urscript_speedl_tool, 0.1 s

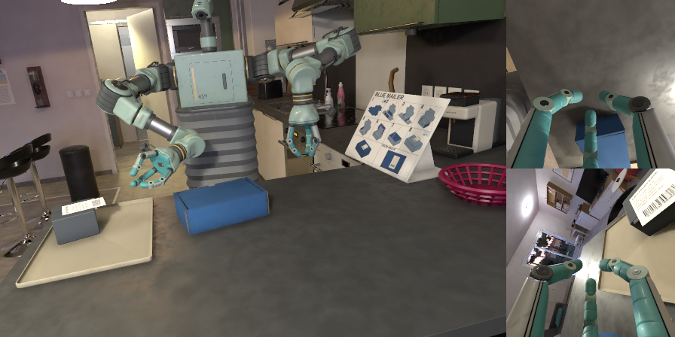R -350 301 942, -52 20 -83, 15 98 14, 29, tips 0 -23 147, 20 11 146, -20 11 146. L 142 300 1090, 2 100 -3, 61 -4 -79, 30, tips 0 23 147, 20 -12 146, -20 -12 147. Base. Camera 451, -3 30 95, 100 9 0

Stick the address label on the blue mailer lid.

speedl(in_tool([0.002, 0.001, 0.004, 0.00, 0.00, 0.00]), a=5) # right
rq_move(202) # right
set_thumb([0.000, 0.000, 0.000]) # right
set_index([0.000, 0.000, 0.000]) # right
set_middle([0.000, 0.000, 0.000]) # right
speedl(in_tool([-0.004, 0.000, 0.000, 0.00, 0.00, 0.00]), a=5) # left
rq_move(202) # left
set_thumb([0.000, 0.000, 0.000]) # left
set_index([0.000, 0.000, 0.000]) # left
set_middle([0.000, 0.000, 0.000]) # left
set_base([-0.041, 0.128, -0.50])
